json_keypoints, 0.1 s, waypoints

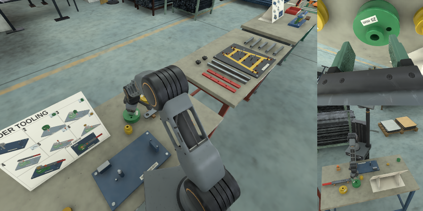R 554 230 951, 24 12 -96, -93 32 -19, 66. Base. Head -9 51. Camera 15 155 1609, 63 -9 -77, -15 -99 0
{"arm": {"points": [526.0, 215.6, 1066.5, 594.4, 215.9, 958.9, 514.6, 243.6, 942.7]}, "base": [0.0, 0.0, 0.000], "head": [-0.149, 0.886]}

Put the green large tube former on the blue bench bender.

{"arm": {"points": [533.1, 216.1, 1064.1, 593.0, 214.8, 951.5, 510.6, 236.8, 940.4]}, "base": [0.2, 0.0, 0.000]}
